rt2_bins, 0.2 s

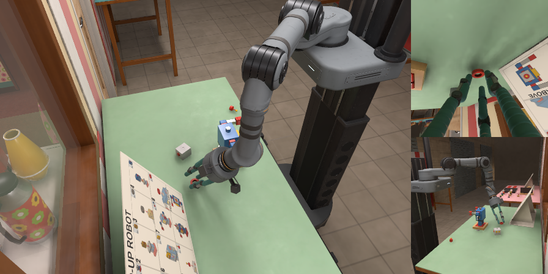R 581 182 36, 45 -43 -78, 33 89 -31, 37. Base. Camera 696 818 881, -18 -69 -71, -96 27 -3

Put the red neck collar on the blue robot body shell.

0 125 127 157 129 128 118 199 128 128 128
